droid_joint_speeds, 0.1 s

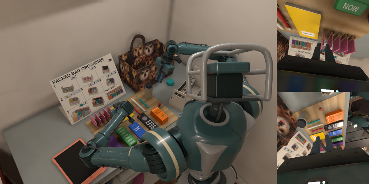R joints 91 43 -84 96 102 -82 -36, 486 -133 252, 1 31 -95, -100 1 -1, 17. L joints 54 36 -75 105 22 -77 74, 544 144 91, 64 6 -76, -9 100 0, 16. Torso joints 432. Base. Camera -213 490 1102, 58 -40 -72, -56 -83 1

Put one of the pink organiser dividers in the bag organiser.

[0.00, 0.00, 0.00, 0.00, 0.00, 0.00, -0.01, 0.84, -0.03, -0.12, -0.02, -0.33, -0.04, 0.22, -0.07, 0.86, 0.000, 0.000, 0.000, 0.00]
